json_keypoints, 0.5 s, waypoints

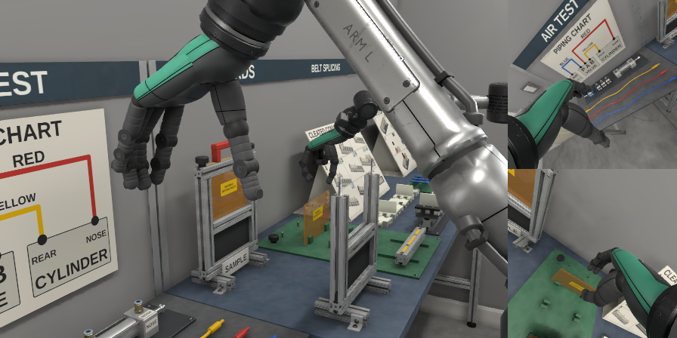R 603 -320 170, 5 0 -100, 100 1 5, 40, tips 15 19 124, 24 74 125, 7 75 125, -10 40 66, -21 39 60. L 381 459 359, 0 0 -100, -100 0 0, 96, tips 15 12 123, 21 -106 124, 4 -106 125, -13 -107 122, -28 -104 102. Base. Camera 105 806 465, 51 -83 -21, -85 -52 -2
{"right": {"points": [597.0, -319.6, 290.3, 572.5, -320.4, 169.1, 632.7, -319.8, 171.8], "thumb": [14.9, 19.0, 124.1], "index": [24.1, 74.0, 125.3], "middle": [6.7, 74.6, 125.4], "ring": [-9.5, 40.0, 65.8], "little": [-21.0, 38.7, 59.7]}, "left": {"points": [380.7, 459.3, 478.9, 322.5, 459.3, 359.0, 438.5, 459.1, 358.8], "thumb": [15.0, 12.0, 123.1], "index": [21.1, -105.7, 124.2], "middle": [4.0, -106.2, 125.3], "ring": [-12.6, -106.9, 121.5], "little": [-28.1, -104.4, 102.2]}, "base": [0.0, 0.0, 0.000]}

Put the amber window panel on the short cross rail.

{"right": {"points": [615.4, -343.0, 248.3, 591.4, -343.8, 126.9, 651.8, -343.3, 130.0], "thumb": [15.6, 19.6, 124.1], "ring": [-9.6, 40.2, 65.2], "little": [-20.8, 38.6, 59.7]}, "left": {"points": [380.2, 460.4, 480.0, 322.3, 460.5, 360.0, 438.3, 460.4, 360.1]}, "base": [-0.1, -0.3, 0.000]}
